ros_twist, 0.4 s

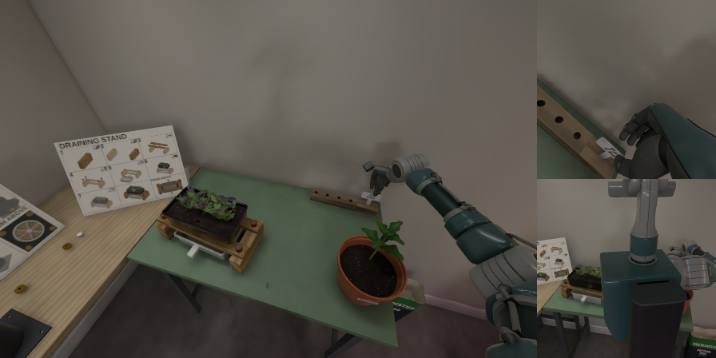R 668 -440 121, -1 -1 -100, 97 -25 -1, 22, tips 15 28 124, 21 65 126, 4 66 126, -13 66 121, -28 68 109. Base. Head -3 43. Camera 137 -10 694, 73 -3 -68, -5 -100 0

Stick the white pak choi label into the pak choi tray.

twist: {linear: {x: 0.007, y: -0.004, z: -0.051}, angular: {x: 0.00, y: 0.00, z: 0.00}}
gripper: {position: 0.023}
thumb: {thumb_x: 0.000, thumb_y: 0.000, thumb_z: 0.000}
index: {index_x: 0.000, index_y: 0.000, index_z: 0.000}
middle: {middle_x: 0.000, middle_y: 0.000, middle_z: 0.000}
ring: {ring_x: 0.000, ring_y: 0.000, ring_z: 0.000}
little: {little_x: 0.000, little_y: 0.000, little_z: 0.000}
cmd_vel: {linear: {x: 0.000, y: 0.000}, angular: {z: 0.000}}
head: {pan: 0.00, tilt: 0.00}
